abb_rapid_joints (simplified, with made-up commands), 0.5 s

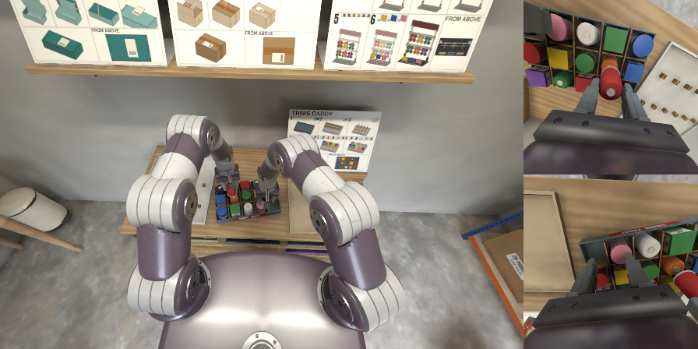R joints -26 51 34 73 2 22 12, 439 2 936, 0 1 -100, -22 98 1, 50. L joints -4 44 33 77 0 26 16, 482 162 978, 0 0 -100, -22 98 0, 41. Torso joints 893. Base. Camera 15 5 1757, 57 2 -82, 4 -100 0
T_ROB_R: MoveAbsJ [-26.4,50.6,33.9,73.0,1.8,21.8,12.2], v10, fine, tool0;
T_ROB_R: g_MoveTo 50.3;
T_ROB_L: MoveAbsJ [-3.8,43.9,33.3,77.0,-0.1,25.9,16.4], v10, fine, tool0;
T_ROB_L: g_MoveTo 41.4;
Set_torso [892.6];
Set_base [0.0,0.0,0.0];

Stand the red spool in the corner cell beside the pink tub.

T_ROB_R: MoveAbsJ [-10.7,45.3,38.5,79.7,2.5,16.3,-4.1], v300, fine, tool0;
T_ROB_L: MoveAbsJ [-18.1,45.2,32.7,75.6,-0.1,26.6,30.7], v300, fine, tool0;
T_ROB_L: g_MoveTo 30.1;
Set_base [-0.1,0.1,0.0];
